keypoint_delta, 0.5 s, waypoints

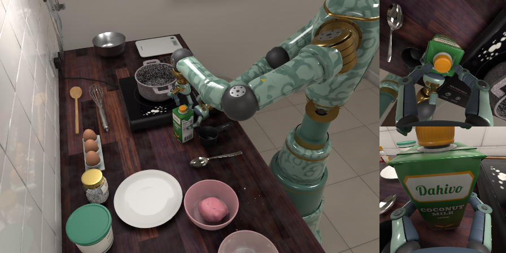R -20 706 782, -81 24 -53, -55 0 84, 48, tips 0 -31 96, 0 28 97. L -21 631 780, 0 100 0, -75 0 66, 30, tips 0 21 96, 0 -19 97. Camera 773, 0 68 73, 100 0 0

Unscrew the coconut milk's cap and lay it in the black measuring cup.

R501500500491500512507500487t500523495i500466488 L501507500517501484481501515t500476491i500532484
